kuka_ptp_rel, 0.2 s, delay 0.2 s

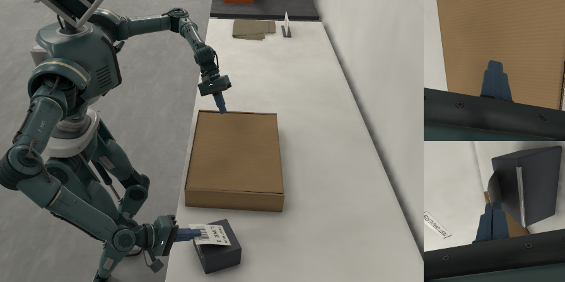R joints 76 89 -119 88 -139 -32 -53, 471 -484 919, 86 39 -32, -29 -14 -95, 0. L joints 88 35 -94 103 73 -59 -36, 520 50 986, 36 -34 -87, -86 24 -45, 0. Torso joints 427. Base. Camera 556 -1205 1811, -5 79 -61, 100 7 1

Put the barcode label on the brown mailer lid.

R: PTP_REL {A1 0.83, A2 0.72, A3 1.14, A4 1.11, A5 -3.80, A6 2.07, A7 3.72}
